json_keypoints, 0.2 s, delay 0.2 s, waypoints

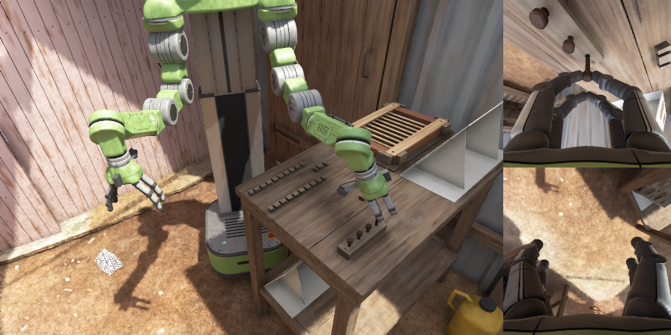R 542 -321 121, 0 0 -100, 15 99 0, 126, tips 18 -74 147, 18 74 147, -18 74 147, -18 -74 147. L 673 384 85, 8 45 -89, -98 18 0, 9, tips 19 13 146, 18 -13 146, -18 -6 146, -18 4 146. Base. Camera 1262 -18 722, -81 5 -59, 12 99 -7
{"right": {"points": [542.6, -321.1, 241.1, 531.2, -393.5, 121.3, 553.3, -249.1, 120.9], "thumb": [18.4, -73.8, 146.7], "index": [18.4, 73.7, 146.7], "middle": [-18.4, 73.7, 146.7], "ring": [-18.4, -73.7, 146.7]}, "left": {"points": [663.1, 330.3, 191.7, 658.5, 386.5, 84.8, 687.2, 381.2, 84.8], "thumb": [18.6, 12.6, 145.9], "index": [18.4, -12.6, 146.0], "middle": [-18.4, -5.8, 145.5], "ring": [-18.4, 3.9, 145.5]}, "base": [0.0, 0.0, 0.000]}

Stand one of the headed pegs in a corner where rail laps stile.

{"right": {"points": [542.5, -320.9, 241.2, 531.1, -393.4, 121.4, 553.2, -248.9, 121.1]}, "left": {"points": [637.0, 353.8, 231.9, 635.4, 408.8, 124.8, 655.3, 405.6, 124.8], "thumb": [18.6, -8.7, 135.0], "index": [18.4, 17.5, 129.5], "middle": [-18.4, 22.8, 126.9], "ring": [-18.4, -24.9, 126.7]}, "base": [-0.5, -0.1, 0.000]}
